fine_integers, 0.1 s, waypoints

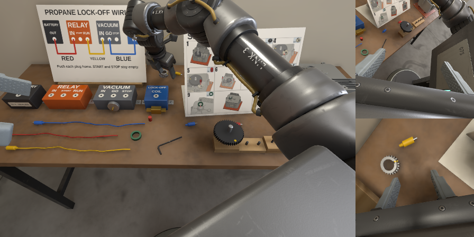R 712 -296 62, 16 -33 -93, -90 -44 0, 60. L 332 69 380, -13 -81 -56, -97 -3 26, 110. Base. Camera 118 -35 524, 57 -30 -77, -47 -88 0
71216,-29589,6176,24681,-15314,4725,6040,33167,6918,38015,17057,-14496,6119,11000,0,0,0

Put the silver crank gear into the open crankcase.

71551,-29674,6569,24699,-15292,4712,6040,33180,6868,38007,17062,-14497,6120,11000,0,1,1
